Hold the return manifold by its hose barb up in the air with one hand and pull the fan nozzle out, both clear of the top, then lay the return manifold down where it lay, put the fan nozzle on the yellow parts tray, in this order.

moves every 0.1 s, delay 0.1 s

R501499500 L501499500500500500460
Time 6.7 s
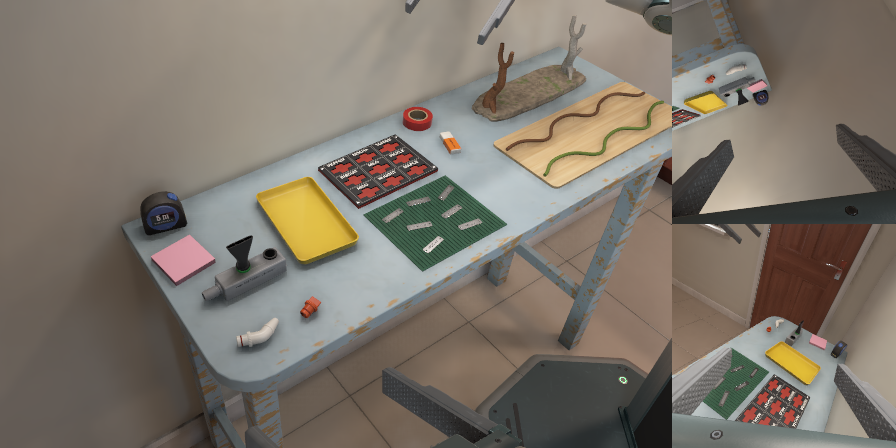C544 R546625504448539424415484550128e657625529 L499619319440538571420476445128e619622280

L499502505498502501460
L495506513495504502460
L488512525491508503470
L482519537486512504500
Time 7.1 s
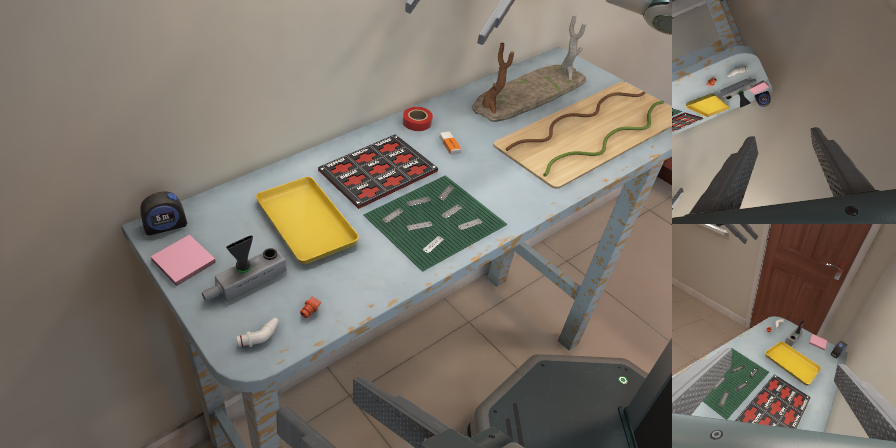C544 R546625504448539424415485550128e657625529 L498621321441539571419473448058e618622281

L477525548482516505500
L474529555479519506500e448497515
L472530558478520507500e443497520
L471531558477520507500e442496525
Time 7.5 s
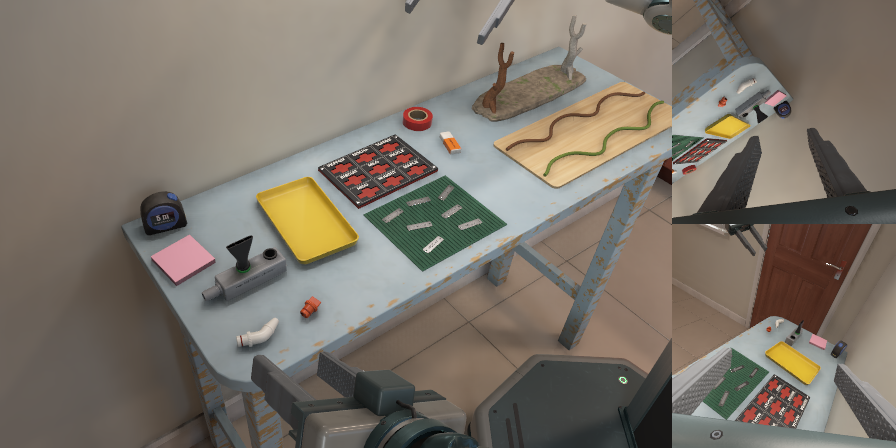C544 R546625504448539424415485550128e657625529 L488631340454553572413458476058e599621285

L471531558477520508500e441495529
L471531557477520507500e441493533
L471531557477520507500e442491538
L470530557477520507500e442489542
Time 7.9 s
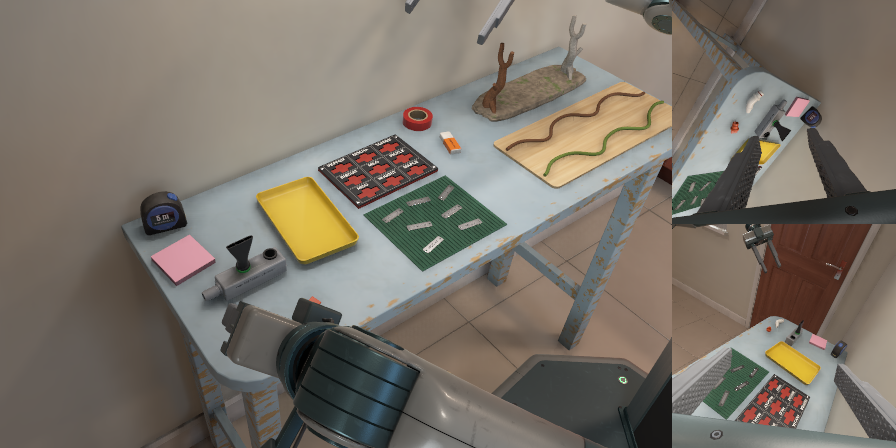C544 R546625504448539424415485550128e657625529 L479641358465566566414449505058e585620292

L470530557477520508500e444487546
L470531556477521508500e446485550
L470532554477520507500e449483554
L470533552477520507500
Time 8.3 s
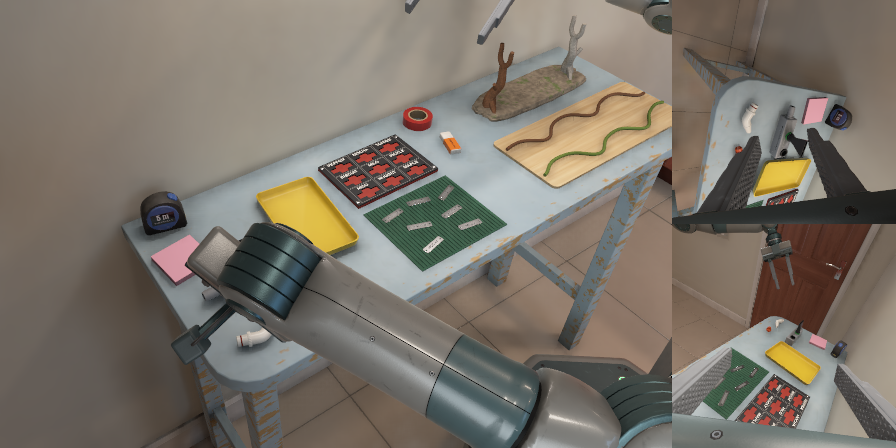C544 R546625504448539424415485550128e657625529 L468652377474580554425448540058e565616307

L472533547479519507500
L475533541480517507500
L481529532484514506500
L486523523488510505500
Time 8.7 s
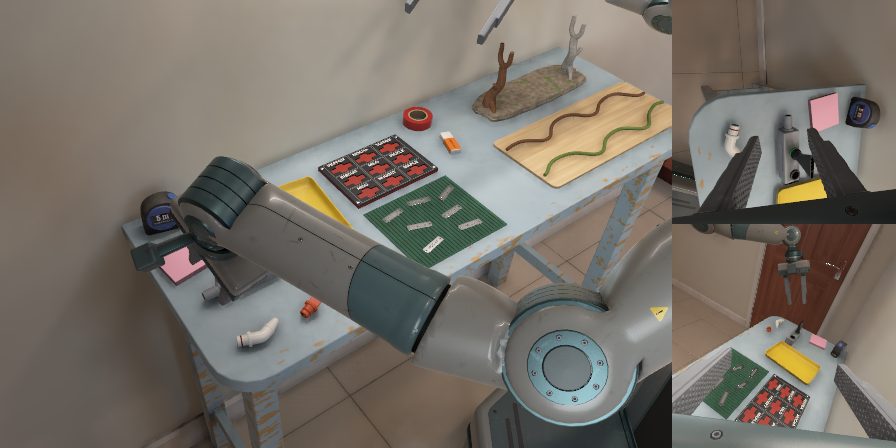C544 R546625504448539424415485550128e657625529 L457665395478590537442458570058e547607330

L492514513493506503500
hold
hold
hold
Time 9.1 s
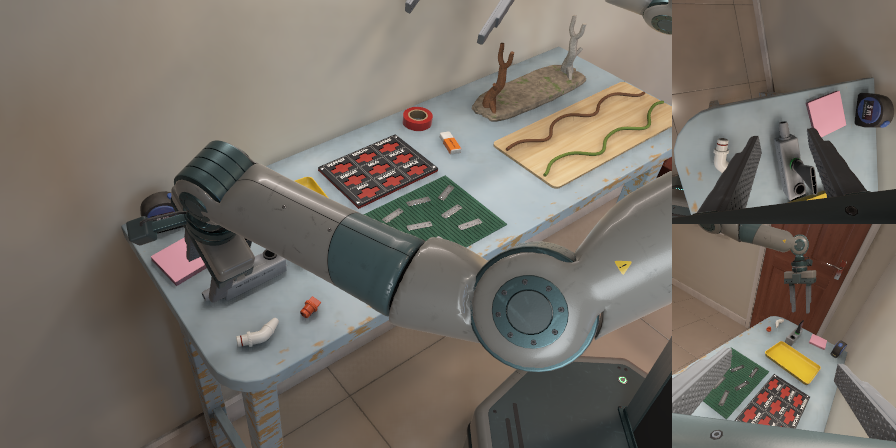C544 R546625504448539424415485550128e658625529 L455669398478592532447461575058e545605336

hold
hold
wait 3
L502498498
hold
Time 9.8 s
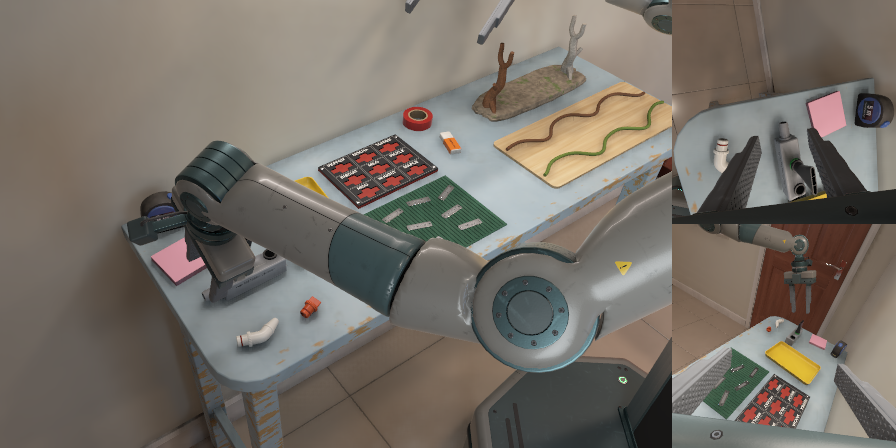C544 R546625504448539424415485550128e657625529 L455669398478592532447461575058e545605336

hold
L501499499
hold
L500501500500500500467
L500508503
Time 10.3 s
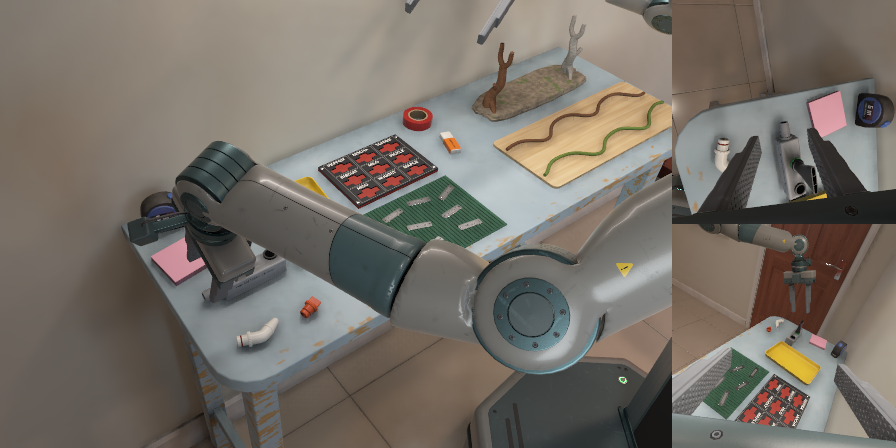C544 R546625504448539424415485550128e657625529 L455669398478592532447461575058e545605336

L499517506
L498528511500499500500
L496534513
L497532513
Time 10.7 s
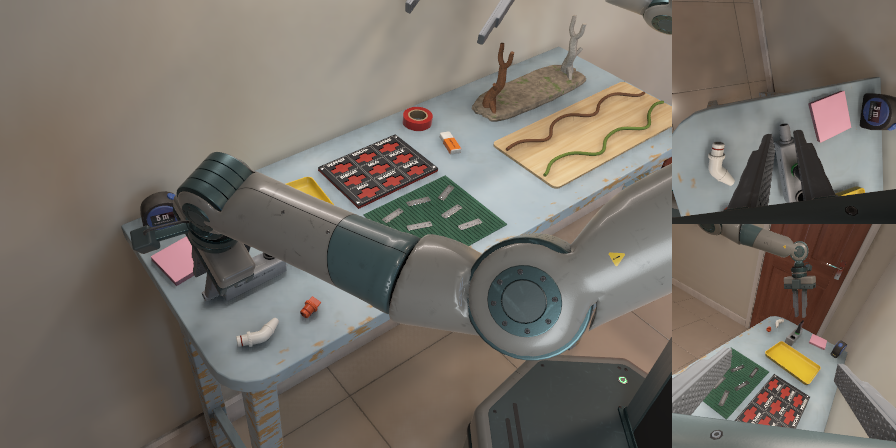C544 R546625504448539424415485550128e657625529 L454678402478592532446461575025e544606342

L497527510
L498521507
L499517507
L499515506
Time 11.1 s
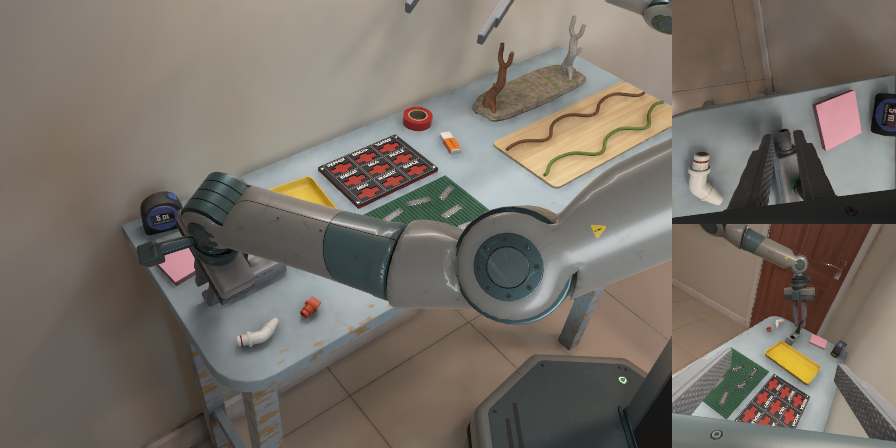C544 R546625504448539424415485550128e657625529 L453686405478592532446461575025e544605348

L500512506
L500508503
hold
hold
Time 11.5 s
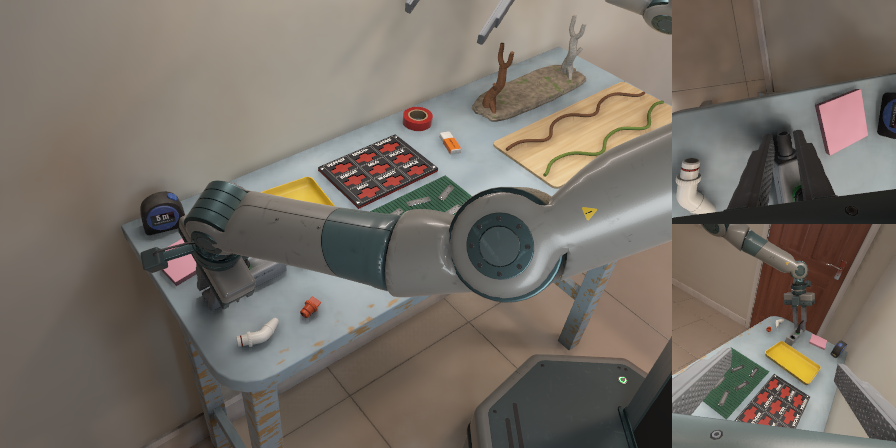C544 R546625504448539424415485550128e657625529 L452690407478592532446461575025e543604353

hold
L501498499500500501475
hold
hold
hold
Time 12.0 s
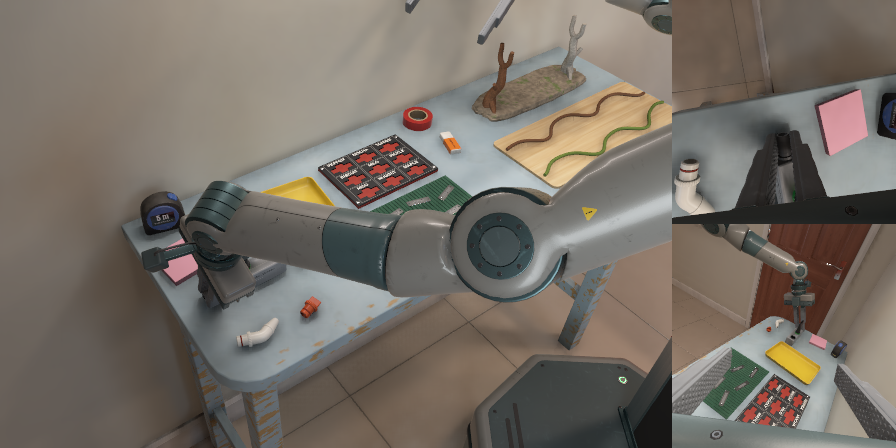C544 R546625504448539424415485550128e658625529 L452690407477592532446461575016e543604353

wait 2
R494499491501500499460
R486500481503501497460 L501498499
R474501467505501495460 L501492499
R465501457506502493460 L502485499500499499500e500500498
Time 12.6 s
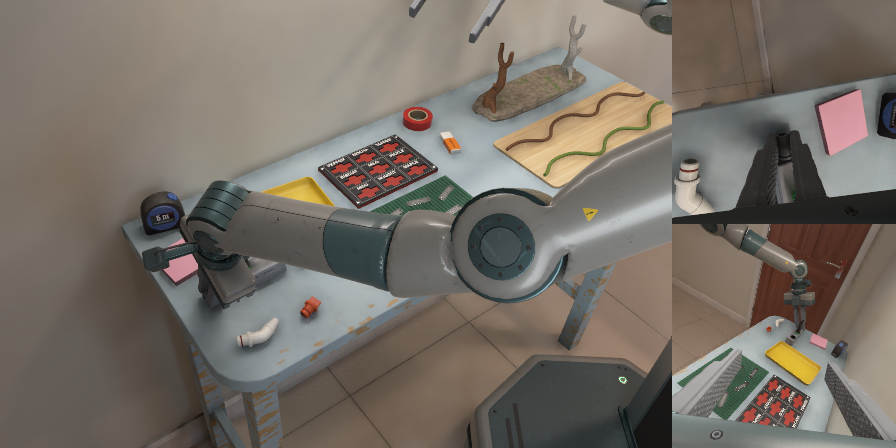C544 R544625502449540424415485550089e656626529 L452690407477592532447461575016e543604353

R458501449507502491460e448504504 L503478499501498498500e500500494
R454501444508503490486e437505500 L505473500503497496500e499499493
R453501442509503490500e427505495 L507469501505496494500
R452501441509503490500e421505488 L510465503507494492500
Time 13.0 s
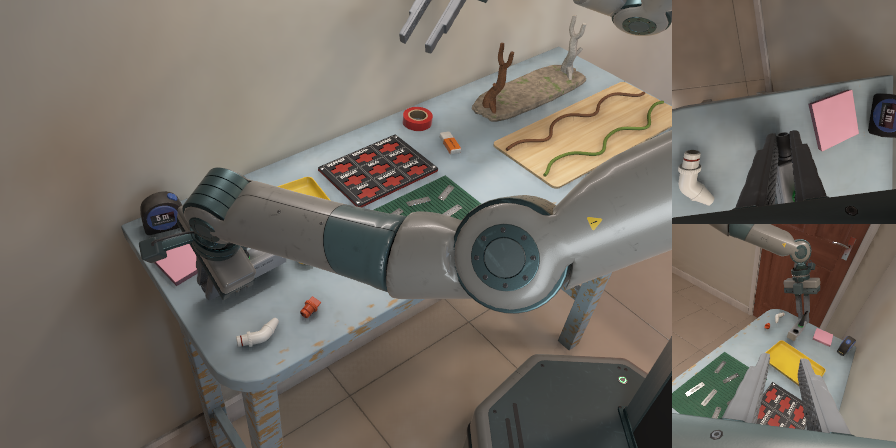C544 R530626486452551429414490551036e640627531 L452684407478592532444461573016e544605350

R452500441509503490500e417503481 L514462505510491489500
R452500441509503489500e414501473 L518460507511490487500
R452501441509503489500e414497465 L525465509512489486500
R452502441509503489500e416494458 L533473512513489485500
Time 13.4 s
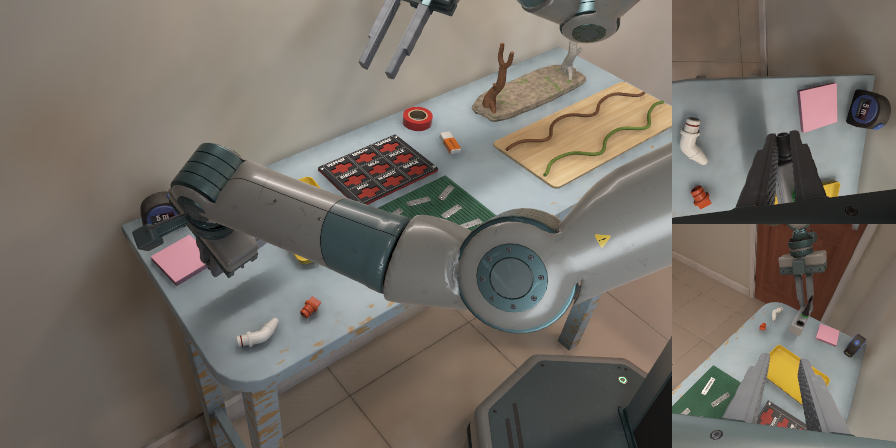C544 R514627466457564436415495553036e614628525 L456672409485591539434461564016e544605345

R453504441508503490500e422491454 L538481515513489486500
R455507443508503490500e429489452 L538485514512489487500
R459511447508502491500e438487452 L536490513510491488500
R464513452508502492500 L533493512509492490500
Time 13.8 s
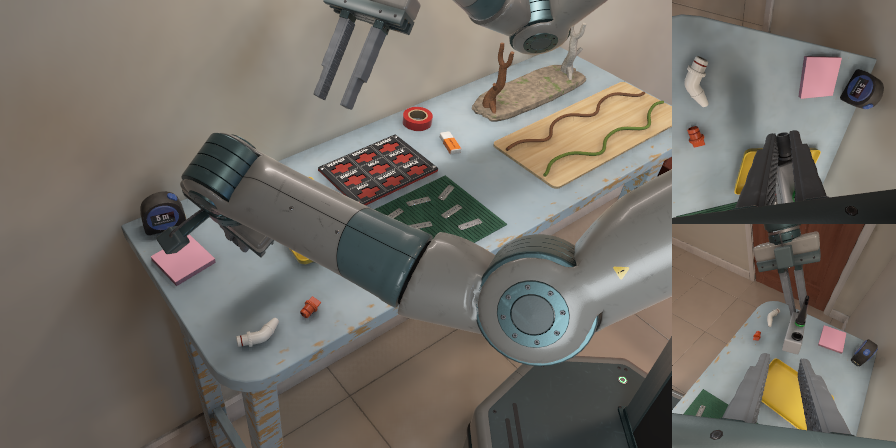C544 R497629446464575444417501555036e587626511 L467664413492586550420465548016e549611341

R472512463506502494500 L527495510507494492500
R481510473504502496500 L521496508505496494500
R490506486502501498500 L513497505503498496500
hold
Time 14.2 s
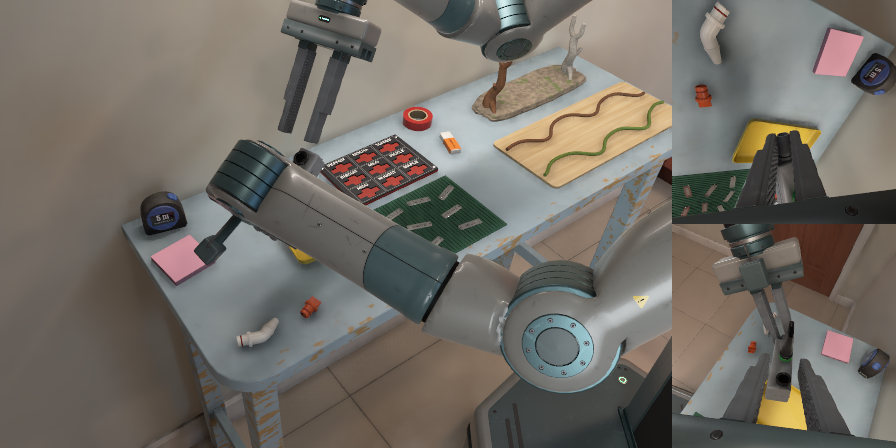C544 R485634431470582451418504557036e571621497 L477662417497582558413470538016e555617339

R500500499
hold
hold
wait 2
R502498500
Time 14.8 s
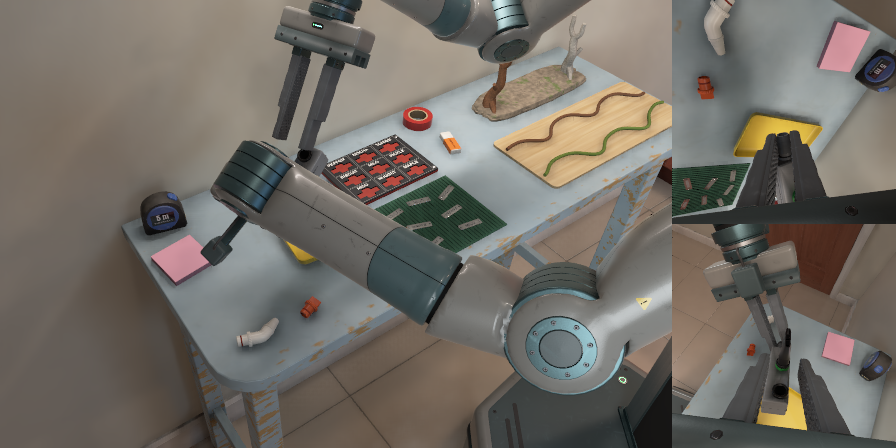C544 R485634430470582451418504557036e571621496 L478663417498581558412471538016e555617339

hold
R502498500
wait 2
R498506496500500499500
R495513492
R493519489
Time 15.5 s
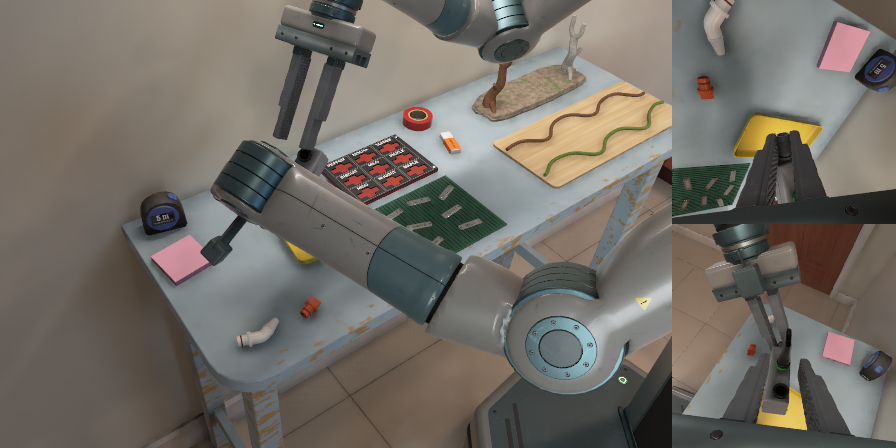C544 R485634430470582451418504557036e571621496 L478663418498581558412471538016e555617339

R493520488500500499500
R494519488
R495517489e499503487
R496514491
